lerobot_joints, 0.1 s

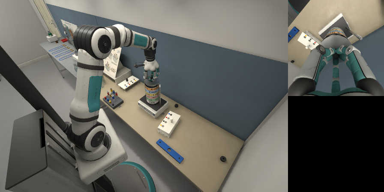R joints -28 25 94 0 62 16, 553 264 1112, 0 0 -100, 98 21 0, 14, tips 0 -15 145, 14 -5 146, 10 12 146, -10 12 146, -14 -5 146. Torso joints 751. Base. Camera 139 -397 1696, 33 64 -69, 85 -53 -9
{"j1.pos": -28.0, "j2.pos": 24.7, "j3.pos": 93.6, "j4.pos": 0.0, "j5.pos": 61.7, "j6.pos": 15.6, "grip.pos": 9, "thumb_x.pos": 0.0, "thumb_y.pos": -14.7, "thumb_z.pos": 145.3, "index_x.pos": 13.8, "index_y.pos": -5.2, "index_z.pos": 145.6, "middle_x.pos": 9.8, "middle_y.pos": 11.7, "middle_z.pos": 146.0, "ring_x.pos": -9.8, "ring_y.pos": 12.3, "ring_z.pos": 146.3, "little_x.pos": -14.4, "little_y.pos": -5.3, "little_z.pos": 145.7, "t1.pos": 751.0, "forward.pos": 0.0, "left.pos": 0.0, "turn_left.pos": 0.0}

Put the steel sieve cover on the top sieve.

{"j1.pos": -28.1, "j2.pos": 24.9, "j3.pos": 93.9, "j4.pos": 0.0, "j5.pos": 61.3, "j6.pos": 15.6, "grip.pos": 0, "thumb_x.pos": 0.0, "thumb_y.pos": -3.9, "thumb_z.pos": 139.3, "index_x.pos": -0.2, "index_y.pos": 1.7, "index_z.pos": 137.3, "middle_x.pos": -3.1, "middle_y.pos": -2.3, "middle_z.pos": 135.0, "ring_x.pos": 3.2, "ring_y.pos": -3.7, "ring_z.pos": 134.3, "little_x.pos": 0.7, "little_y.pos": 1.6, "little_z.pos": 136.6, "t1.pos": 751.1, "forward.pos": 0.0, "left.pos": 0.0, "turn_left.pos": 0.0}
